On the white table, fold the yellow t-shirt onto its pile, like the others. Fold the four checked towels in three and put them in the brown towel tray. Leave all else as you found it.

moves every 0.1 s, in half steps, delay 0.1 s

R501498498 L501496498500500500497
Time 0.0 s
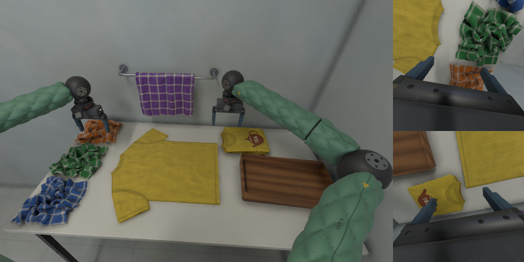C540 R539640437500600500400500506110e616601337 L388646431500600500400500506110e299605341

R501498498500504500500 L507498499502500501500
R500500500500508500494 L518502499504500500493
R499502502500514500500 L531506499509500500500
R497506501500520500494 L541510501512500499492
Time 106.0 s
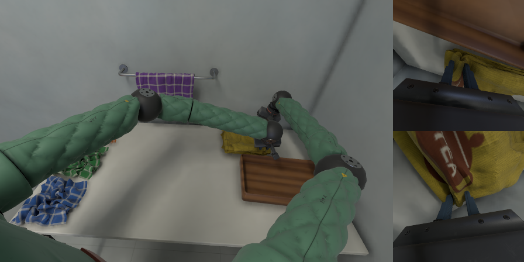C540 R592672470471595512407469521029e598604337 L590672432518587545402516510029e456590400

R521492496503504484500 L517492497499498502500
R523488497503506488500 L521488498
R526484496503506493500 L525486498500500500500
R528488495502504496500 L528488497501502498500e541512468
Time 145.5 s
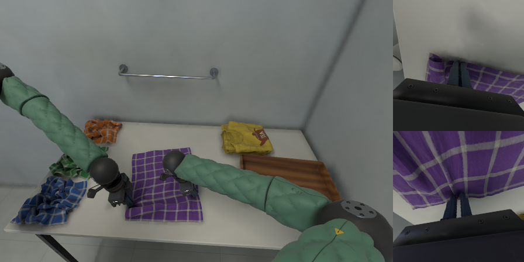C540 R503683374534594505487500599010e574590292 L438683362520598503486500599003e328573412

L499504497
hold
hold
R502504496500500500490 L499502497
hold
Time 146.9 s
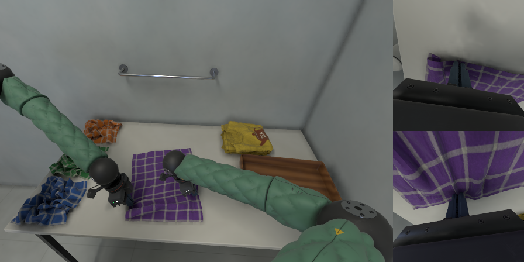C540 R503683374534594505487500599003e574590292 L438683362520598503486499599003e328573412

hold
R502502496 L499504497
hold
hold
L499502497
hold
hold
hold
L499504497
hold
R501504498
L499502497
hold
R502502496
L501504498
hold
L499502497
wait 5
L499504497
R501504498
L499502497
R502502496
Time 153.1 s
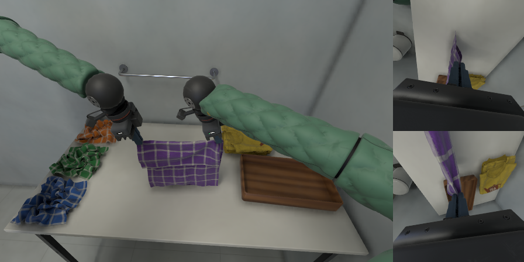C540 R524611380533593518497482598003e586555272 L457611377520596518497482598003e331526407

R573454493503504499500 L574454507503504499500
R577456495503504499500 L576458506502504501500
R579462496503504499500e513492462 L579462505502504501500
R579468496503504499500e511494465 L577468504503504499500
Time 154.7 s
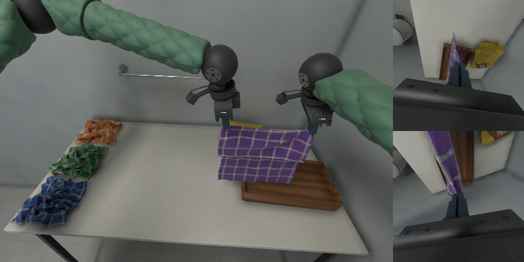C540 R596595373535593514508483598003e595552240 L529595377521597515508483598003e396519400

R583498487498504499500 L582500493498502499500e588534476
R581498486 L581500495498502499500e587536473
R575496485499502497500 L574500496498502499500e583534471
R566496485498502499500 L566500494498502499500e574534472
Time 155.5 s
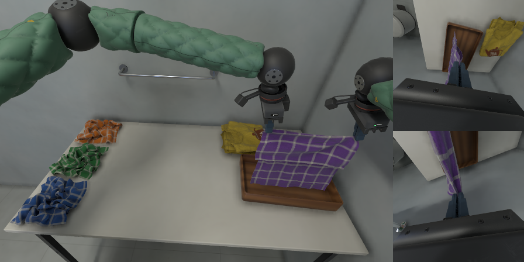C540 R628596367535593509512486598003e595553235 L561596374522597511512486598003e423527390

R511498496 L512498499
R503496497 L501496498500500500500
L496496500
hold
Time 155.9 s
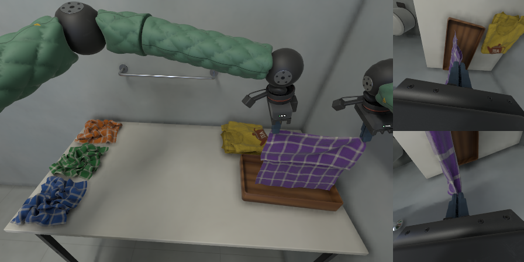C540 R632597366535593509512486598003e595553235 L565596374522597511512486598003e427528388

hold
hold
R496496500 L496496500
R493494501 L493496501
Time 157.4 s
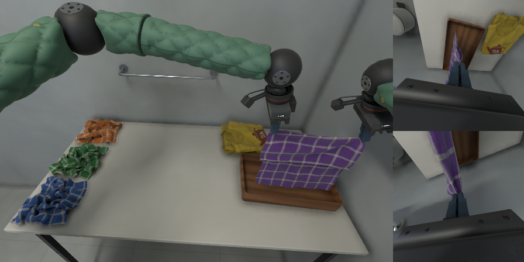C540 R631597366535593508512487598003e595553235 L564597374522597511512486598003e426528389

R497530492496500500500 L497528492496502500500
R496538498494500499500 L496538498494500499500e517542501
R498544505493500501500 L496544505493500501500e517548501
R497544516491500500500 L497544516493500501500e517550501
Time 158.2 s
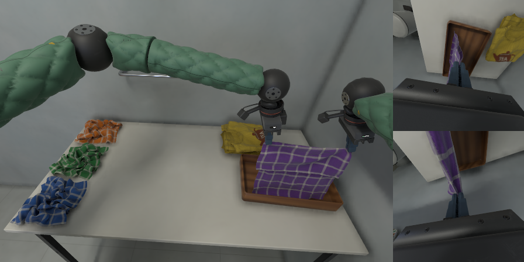C540 R632614372534594500512496599003e594557244 L565614380521598502513496599003e427540391

R502526540496500500500 L502526540
R503526538 L502528540497500501500e524546491
R500528539496500498500 L503530538498500499500e526544490
R501530538 L501528538498500499500e522542490
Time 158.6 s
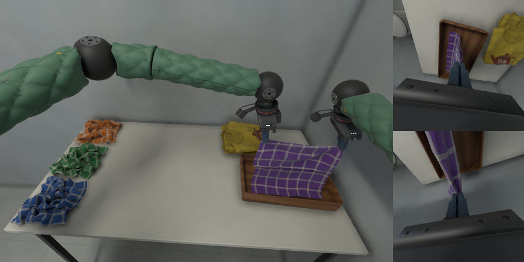C540 R633620381534594497512499599003e592560256 L567620389520598499513499599003e428547392

R500530539 L499530537e525546489
R501530538 L498532539e527548488
R500532535 L501534538e531550485
R500532535 L502534536e531548483
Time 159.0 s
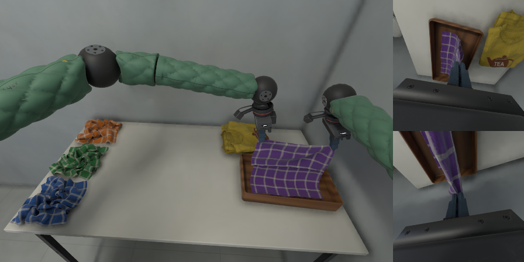C540 R634628389534594496512500599003e589563266 L567628397520598498513500599003e429553392

R502534536 L500534535e534546482
R502534536 L500534535e530546481
R500532535 L500534535e533550480
R501532538 L501534538e537550475
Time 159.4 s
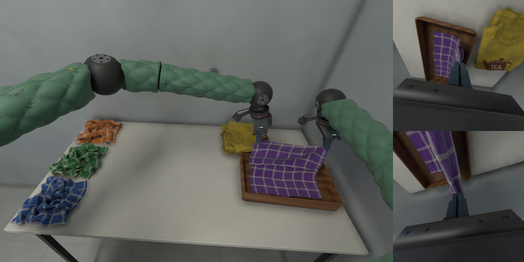C540 R635636397534594496512500599003e585567275 L568636405521598498513500599003e431559392

R500532535 L500534535
R499532526503500499500 L499534526
R501528518 L498528519504500500500
R498520510504500500500 L498520510507500499500
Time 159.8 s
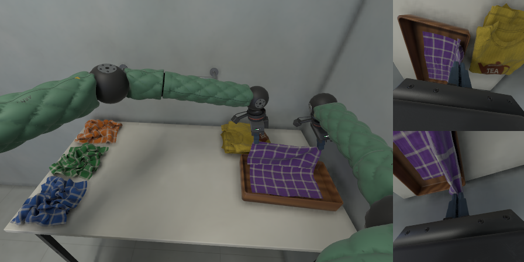C540 R636644404534594496512499599003e581571284 L569644412521598498513500599003e433565390

R498514505505500498500 L498514505
R497504501 L497506503
hold
R497496501500500500500
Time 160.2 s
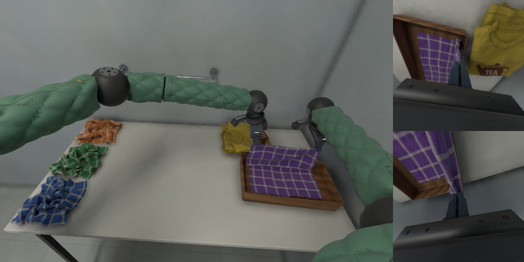C540 R636647406535594499512497599003e581573285 L569648414521598500513497599003e434568390

R498496499
hold
hold
hold
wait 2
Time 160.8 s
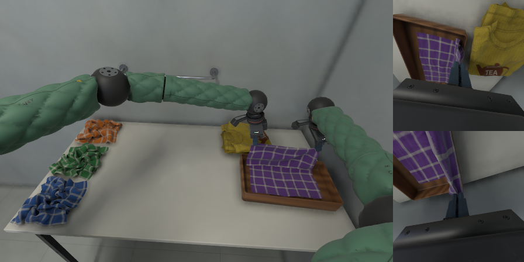C540 R636647406535594499512497599003e580573285 L569648414521598500513497599003e434568390

R497496497 L496496498
R495498491502500501500 L497498492503498499500
R496502485 L496502485504498500500
R495508478504500502500 L495506478504500500500
R494512473504500500500 L493512473504500500500e519516487
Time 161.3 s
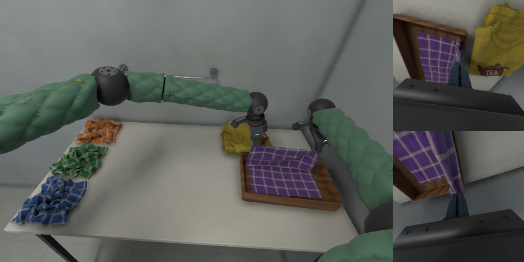C540 R636648404534594500512496599003e582574283 L569648412521598503512495599003e433567390

R496516465507500499500 L492518468507500499500e516512488
R492520464509500500500 L493520462509500500500
R493522462509500500500 L493524462507500499500
R493528462507500499500 L493526462507500499500
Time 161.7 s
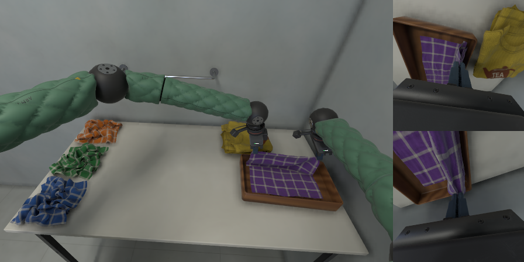C540 R635653397535594505512490599003e586575273 L568653405522597508512490599003e433565391

R494530464504500500500 L491530465
R493530466504500500500 L493530466504500500500
R493530466504500500500e502518486 L493532466506500501500
R494530464507500499500 L494530464507500499500
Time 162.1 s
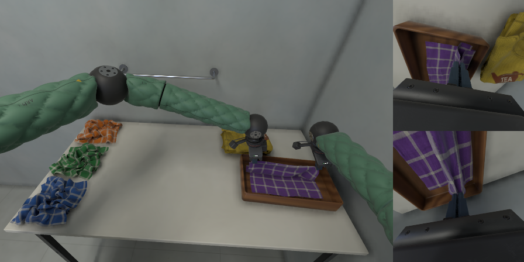C540 R634660389535593509512486598003e589578264 L567660398522597512512486598003e433567390

R494530464 L492530464505500498500e520522485
R495532463504500500500 L492530464504500500500e523522482
R494528464504500500500 L494528464504500500500
R495528463504500500500 L495528463504500500500
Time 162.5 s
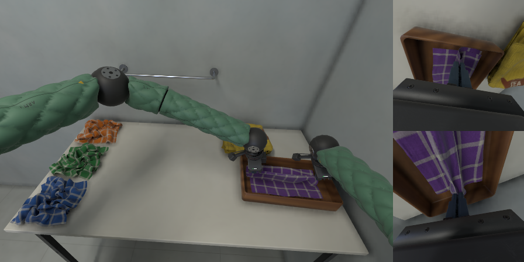C540 R633668382536593513512482598003e591580255 L566667390523596515512481598003e434567389

R492530464504500500500 L492530464
R493528466 L493528466503500499500
R493526471 L493526471
R496522474 L494522473
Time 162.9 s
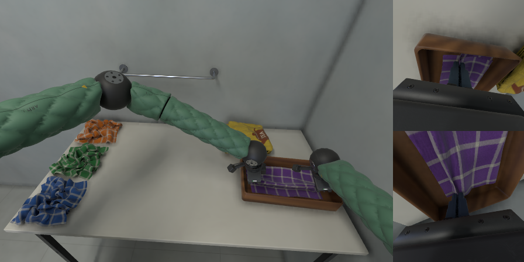C540 R632675375536592515512480597003e593582248 L566674383523596518512479597003e436570388

R496516480 L496516480
R495508487 L495510487
R497502492 L494504493e519520487
R497498497 L497500497e517512486
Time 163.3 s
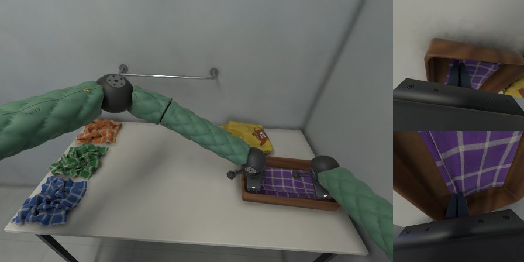C540 R631678371536592515512480597003e593584244 L565678379523596518512479597003e437572387

Le515514487
hold
hold
hold
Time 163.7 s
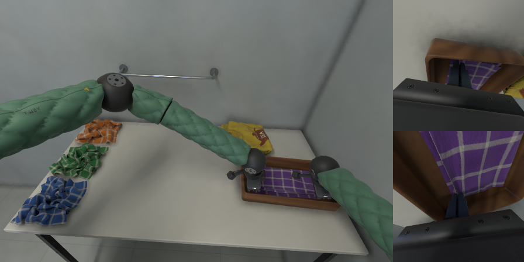C540 R631679371536592515512480597003e593583244 L565678379523596518512479597003e438571387

R497496497 L497496497
R498496495498500499500 L496496494497500501500
R499496493496500498500 L494498493495500502500
R498496495496500498516 L495498496493500501515
R497496497494500499500 L497496497493500501500
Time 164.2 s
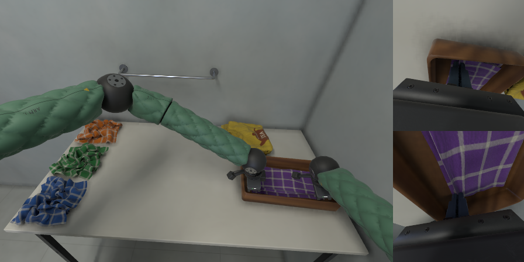C540 R632679370536592514512481597003e593583244 L565679378523596516512481597003e437572387

R496494498491500500500 L496494498493500501500
hold
R496494498 L496496498498500499500
hold
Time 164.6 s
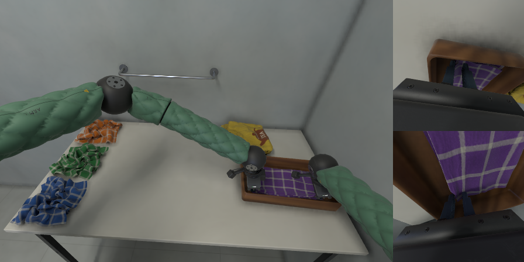C540 R631679370536593509512486598019e593583246 L565679378522597511512486598018e436573387

L499494497
R497486497498500499500 L498486495498500499503
R496478494494500499504 L496478494494500499505
R494466495 L494468495
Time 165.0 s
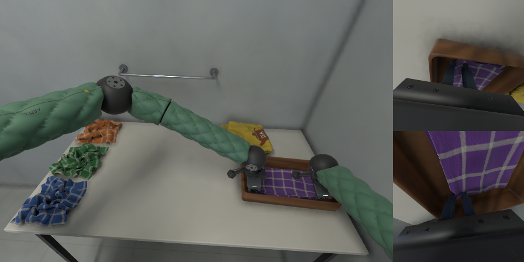C540 R631678370536593509512486598019e593583246 L565678378522597511512487598021e436573388

R491458496496500500507 L490460498496500500503
R487448499 L487448501
R482442501497500501500 L482442501e496482505
R479438504 L478440501e490476507
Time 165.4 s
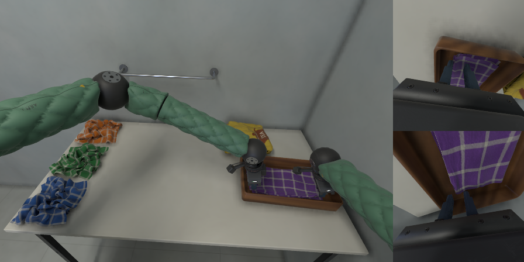C540 R630670369536593506512489599026e594579245 L564670377522597507512490599026e433570390

R477440503498500499504 L476440505497500501504e490478509
R479446504e498490519 L478448505e491488505
R481458503 L481458503
R487464505 L487464505
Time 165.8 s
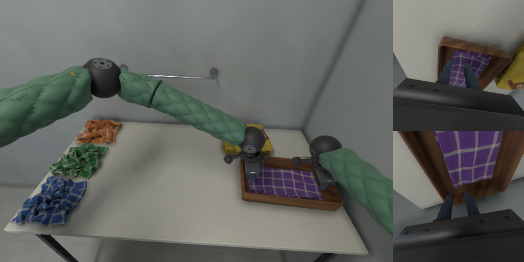C540 R626659370536593505512490599030e594575244 L559659378521597506512491599030e428562393

R488476501 L488476501
R493484501 L494486499
hold
L496496500
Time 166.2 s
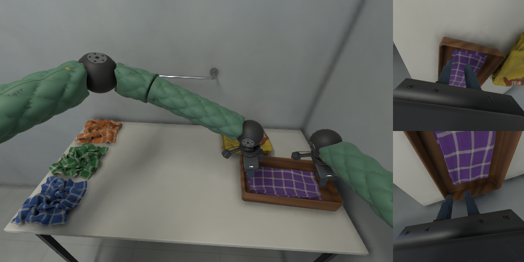C540 R624654371536593505512490599030e594573244 L558654379521598506512491599030e426559395

hold
R494496499 L494496499
R482494501499500502500 L482494501
R468490503 L465492504
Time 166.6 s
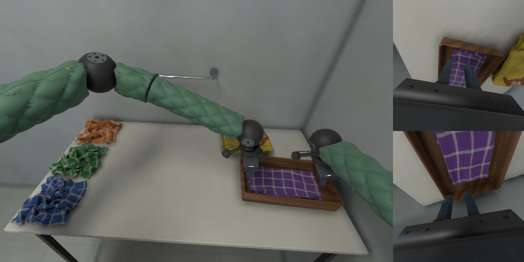C540 R624654371536593505512490599030e594573244 L557654379521598506512491599030e426559395

R450488508500500504500 L446490509e473500516
R436486511499500506500 L430488510e457494522
R422484513499500506500 L413486514e439494530
R409486517499498508503 L401486515498498499503e426496533
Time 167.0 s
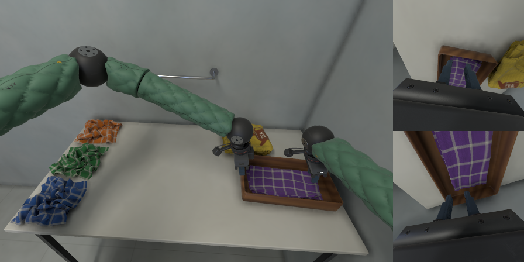C540 R615652373533594505512491599030e594572246 L547652381521597506512491599030e417555400

R403482520500498509500 L396482517e420492532
R400484519500498509500 L393484518e414492530
R401486520499500508500 L395486519e419494525
R400488519499500508500 L393488518497500501500e418496522
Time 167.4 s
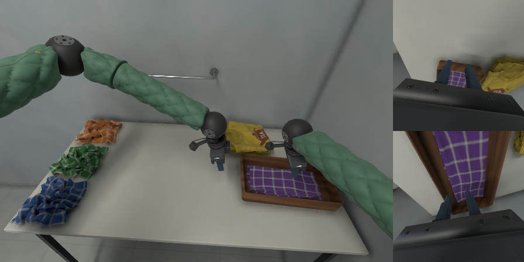C540 R595650377527596505511492599033e593572250 L526650385522597506511492599033e397551407

R398486522500500509500 L395488519e412498520
R401488521500498509500 L397488520e417500515
R395492523500498511500 L394490521499498502500e411502513
R394492523498498510500 L394490521e408500509
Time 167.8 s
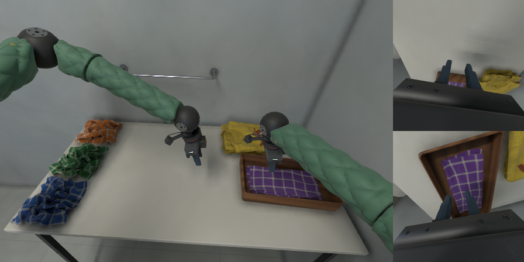C540 R574648382521598505511493599033e591573257 L504648390522597505511493599033e376547412

R394494523499500508500 L395496519e410502506
R393494524500500509500 L396494522497500501500e407502502
R395496525500498509500 L398496522e406508500
R394498527500498511500 L400498523e408510496
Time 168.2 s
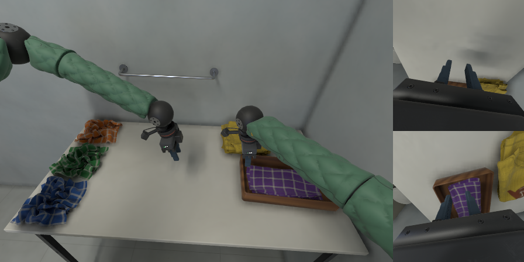C540 R552647388515599505511494599033e588574268 L482647395521598504510493599033e354545414

R396498528500500511500 L402498522500498500500e412508491
R396500526500500509503 L404498523500498500503e411512489
R393498529500498509500 L404498523e408512485
R395498530500498509500 L406498524497500501500e416512482
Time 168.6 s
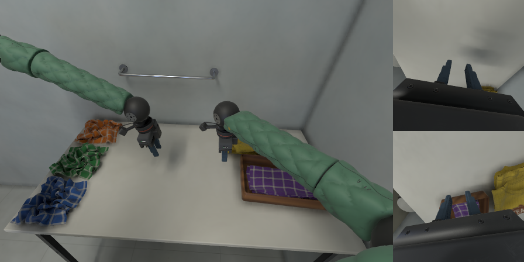C540 R530647394507600504511495599033e583577280 L461647400522598504509494599034e332546412

R395502530499498508500 L408500525e419510479
R399500530499500508500 L411498524e423510477
R397502529500500511500 L411500524500498500500e420514473
R397504529500498511500 L412498524e419516470
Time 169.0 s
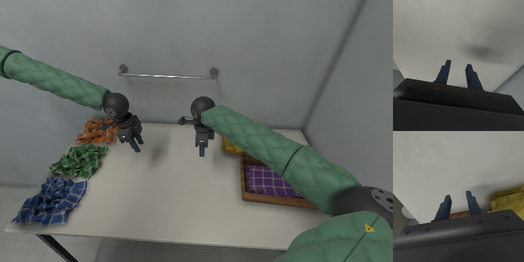C540 R508647402502600504510496599036e575579293 L442647406521598503510495599036e312547407

R398502531500498509500 L414498525499498502500e428514470
R398502531500500509500 L414498525e433514468
R402504528500500509500 L415500523e432516465
R400504528500498509500 L416498522498500499500e436516463
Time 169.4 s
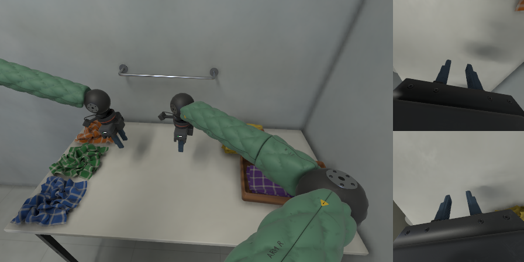C540 R485649409495600503510497599036e565583306 L423647413521598502508496600036e293549399

R397504529500498509500 L417498524e440516462
R397506529500498509500 L417500524e443518461
R399504530502500510500 L415500523499498502500e441516461
R399506530502500510500 L415500523
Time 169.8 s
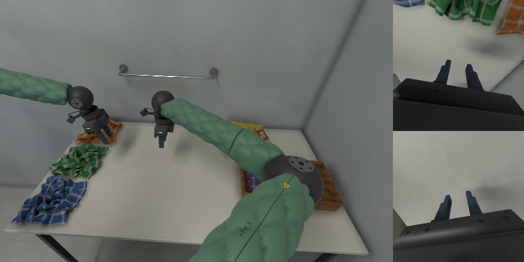C540 R464650416488599503509498600036e553587319 L405648418522598501508497600036e276552389

R401504526500498509500 L418500522
R399512525500498511500 L417504520
R396508526500500509500 L416500522
R397508524500500509500 L416500522497500501500
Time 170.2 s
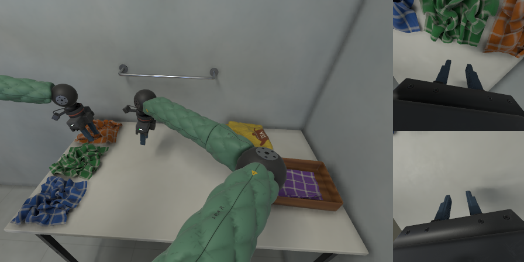C540 R442653423481598503508499600036e539591329 L386649424521598501507497600036e262557378

R396512522501498512500 L416506522497498501500
R401520521501498512500 L419516521
R401530520500498511500 L419532519
R404536519500500511500 L424544519
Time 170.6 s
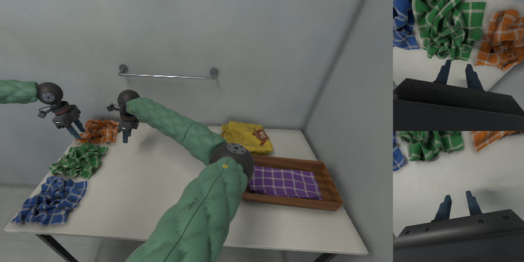C540 R420656429474597503507499600036e523596337 L368651430521598500507499600036e252562367

R409544518501500512500 L426554518500498500500
R411546517502498510500 L430558515
R424542512500498509500 L440552513499500502500
R437534509501500507500 L449546510499500502500
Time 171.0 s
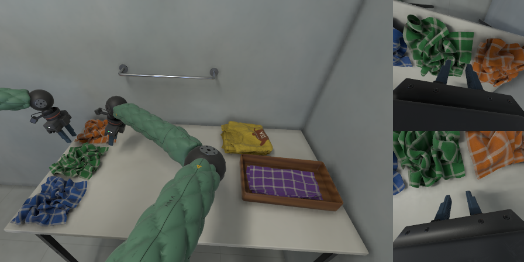C540 R400666434467594502506500600036e507604342 L352663434521598500506499600036e246565361

R456526506502500505500 L462534507
R465518504500500504500 L474522504
R482508501 L487510501500500500500
hold
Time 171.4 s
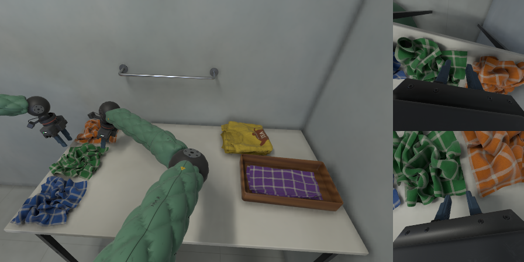C540 R388673436463593502506501600036e497609344 L343671437521598499506500600036e245566359

R501496498502500501500
hold
hold
hold
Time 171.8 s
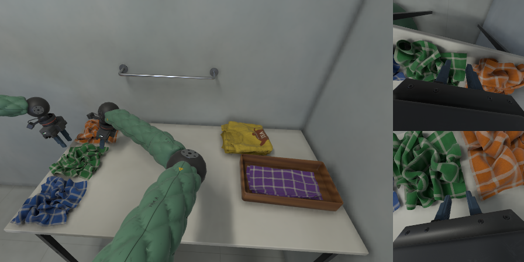C540 R387673436462593502506500600036e496609344 L343672437521598499506500600036e245566359

R503496497 L502496496
R505496494 L505494494
hold
hold
hold
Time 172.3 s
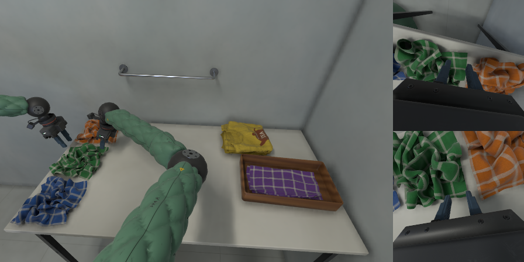C540 R388673436462593502506500600036e497609344 L343672436521598499506500600036e245566359

R499502497 L502504496
R497510497 L504514495
R495516496 L509520495
R494518495 L511524496e519510526
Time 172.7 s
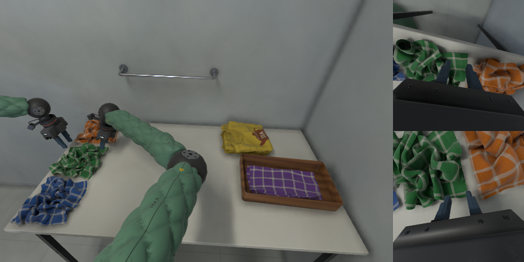C540 R388674436462593502506500600036e496610344 L344673436521598499506500600036e245567360

R492520494501500498500 L509526495
R494520493 L507524494
R494516495 L508520497
R496514494 L506516496
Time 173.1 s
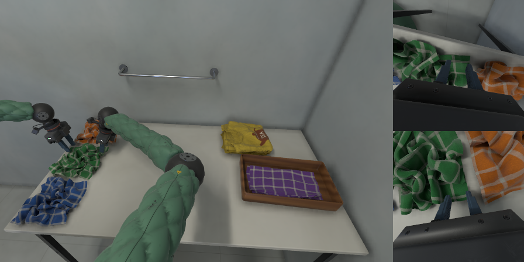C540 R386679435463593502506500600036e495613344 L345679436521598499506500600036e247568362

L504508495
R499500497 L502500496
hold
hold
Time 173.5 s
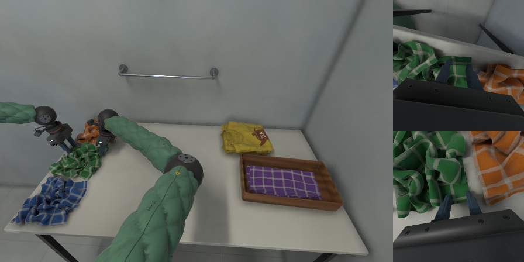C540 R385682435463593502506500600036e494614343 L346682435521598499506500600036e248568364

R502496496
R502498496 L500498496
R501500498 L502500496
R501502498 L502502496
R501502498 L501502498
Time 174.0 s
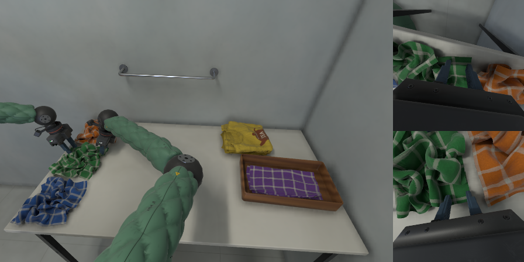C540 R385682435463593502506500600036e494614343 L346682435521598499506500600036e249568364

R502502496 L499502497
R500502496 L501502498
R501502498 L502502496
R501502498
